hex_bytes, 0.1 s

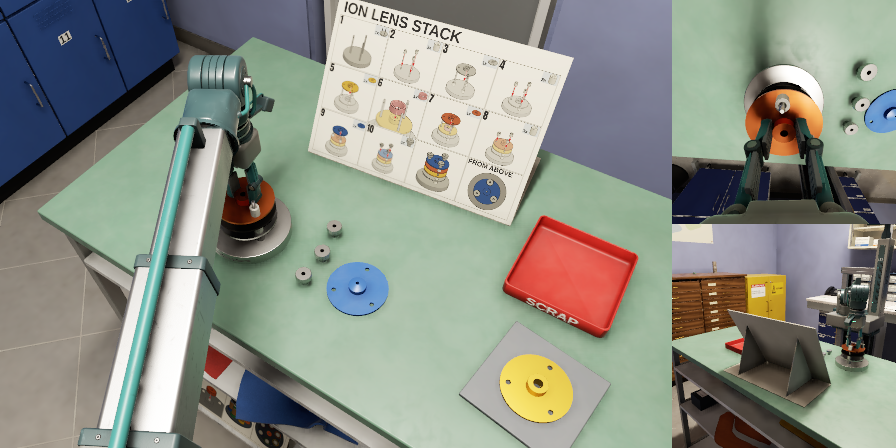R -176 738 659, 0 100 0, 90 0 -44, 29. Camera 845, -2 78 62, 100 3 0

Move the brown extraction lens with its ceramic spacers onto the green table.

80180079E800800800FF5
